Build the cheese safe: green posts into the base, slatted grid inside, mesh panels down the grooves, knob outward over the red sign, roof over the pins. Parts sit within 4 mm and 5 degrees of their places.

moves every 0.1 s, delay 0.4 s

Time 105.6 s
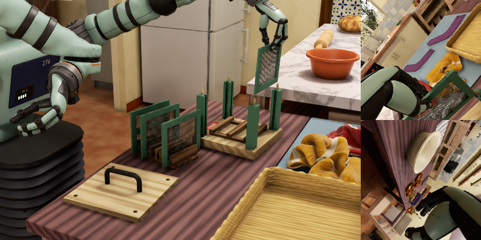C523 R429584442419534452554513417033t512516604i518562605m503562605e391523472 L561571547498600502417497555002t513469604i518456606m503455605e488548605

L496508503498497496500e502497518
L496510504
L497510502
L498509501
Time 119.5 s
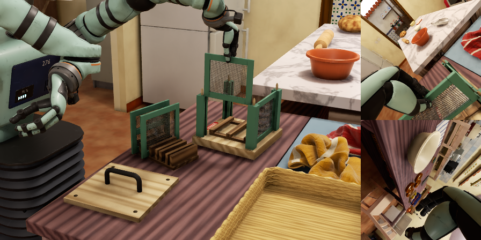C523 R429584442419534452554513417033t512516604i518562605m503562605e391523472 L534578543504600504451505413002t513469604i518456605m504454605e474542580

L498500502
L498507502
L499514502499501500500
L499521502
L499526502
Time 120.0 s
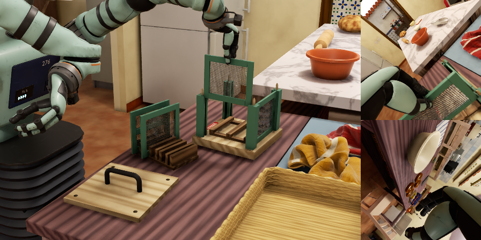C523 R429584442419534452554513417033t512516604i518562605m503562605e391523472 L534578542504600504451505413002t513469605i517456606m504454605e474542580

L499528502
L499527502
L499526502
L498525501
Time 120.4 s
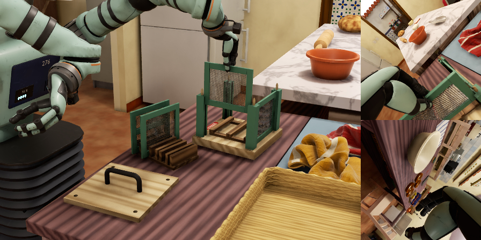C523 R429584442419534452554513417033t512516604i518562605m503562605e391523472 L533587542504600503450504413002t513469605i517456606m504454605e477543583

L498521501
L499517501
L499512501
L499509502
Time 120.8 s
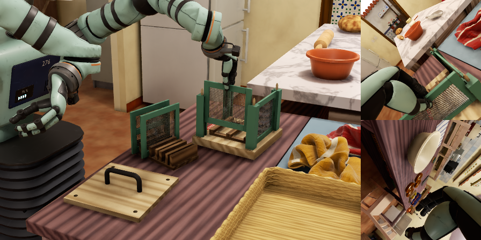C523 R429584442419534452554513417033t512516604i518562605m503562605e391523472 L534598543504600503451505413002t513469605i517456606m504454605e479545584

hold
L499500501
L499500501
hold
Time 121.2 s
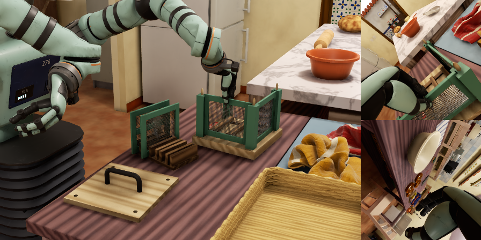C523 R429584442419534452554513417033t512516604i518562605m503562605e391523472 L533606542504600503451504413002t513469605i517456606m504454605e480549583

Lt502492497i500508497m500502499
Lt501497499i500503499m500501500
L499499501t500501500i500499500m500499500
Lt500501500m500498500
Lt500502500i500498500m500498500
